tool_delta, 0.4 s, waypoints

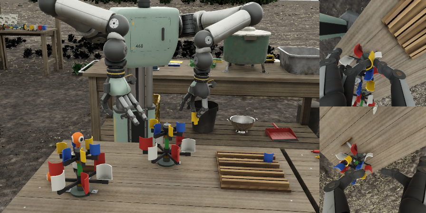R -146 416 1140, -1 100 1, 84 1 -54, 34, tips 0 -27 129, 23 102 129, 0 25 131, -23 101 131. L 161 491 1395, -6 100 7, 61 9 -79, 0, tips 0 9 144, 23 -78 145, 0 -6 146, -23 -78 145. Base. Camera 1550, 0 31 95, 100 -1 0

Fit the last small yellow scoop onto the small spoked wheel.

R499499500500500500501t500500500i500500501m500501500r500502498 L433448490502498481500t500487493i500500500m500520488r500500500 B500500500
